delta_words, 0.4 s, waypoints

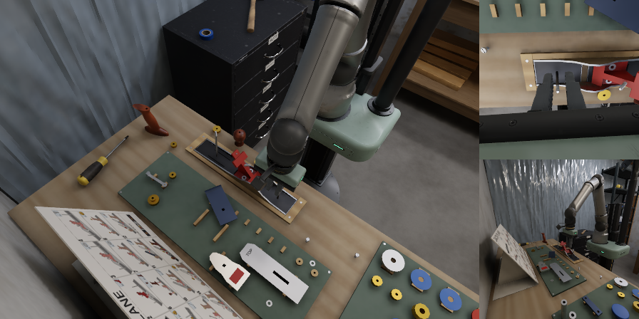R 107 706 406, -1 100 4, -82 -3 57, 16. Base. Camera 1639, 2 82 57, 100 -3 0

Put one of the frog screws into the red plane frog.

R right 88 down 28 near 96 tipnear 2 cw 4 tipright 1 B500500500
